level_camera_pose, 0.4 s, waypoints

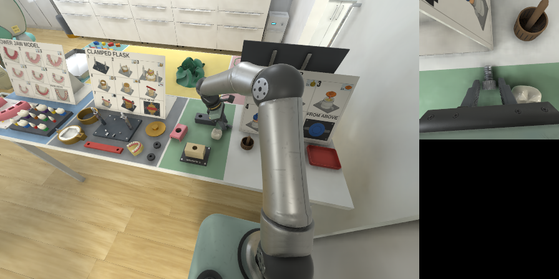R 75 583 536, 42 91 -8, -19 0 -98, 36. Camera 605, 0 80 60, 100 0 0
R519646384542591492481500402036

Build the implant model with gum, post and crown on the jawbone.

R519647384541591492481500402036
